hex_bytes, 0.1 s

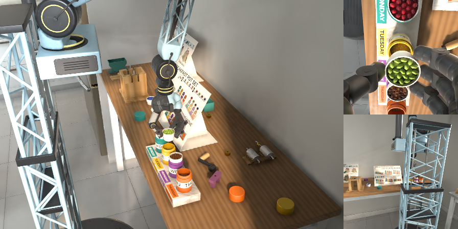R -37 782 1230, 2 100 1, 94 -2 34, 46, tips 0 -33 176, 30 26 177, 0 36 179, -30 26 177. Base. Camera 969, -1 50 87, 100 3 0

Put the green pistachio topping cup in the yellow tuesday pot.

7FE7F38287F37FB800CC1800800800800800800800800800800800800800800800
